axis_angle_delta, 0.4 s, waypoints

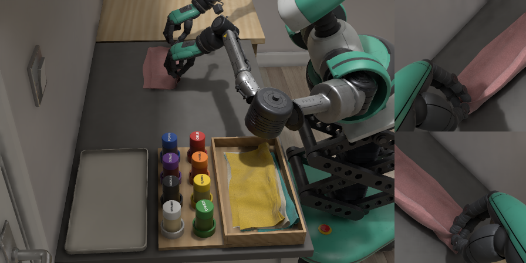R 596 -203 35, 19 4 -98, 96 18 19, 0, tips 16 44 122, 24 56 124, 6 55 124, -10 43 56, -22 42 51. L 595 -10 38, 18 -5 -98, -95 25 -19, 0, tips 16 -44 122, 24 -56 125, 6 -55 124, -10 -43 56, -22 -42 51. Base. Camera 630 1296 863, -6 -78 -63, -100 6 1

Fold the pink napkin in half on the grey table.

right position: -0.6 0.0 -1.0; rotation: -0.03 -1.00 -0.01 1.2; thumb: 0.1 0.8 -0.3; index: -0.1 -0.5 -0.2; middle: 0.0 -0.5 -0.2; ring: 0.0 0.0 0.0; little: 0.1 -0.2 0.2
left position: -0.6 0.0 -1.1; rotation: -0.13 -0.99 0.10 0.7; thumb: 0.1 -0.9 -0.4; index: -0.1 0.6 -0.2; middle: 0.0 0.4 -0.2; ring: 0.0 0.0 0.0; little: 0.1 0.0 0.1
base: 0.0 0.0 0.0
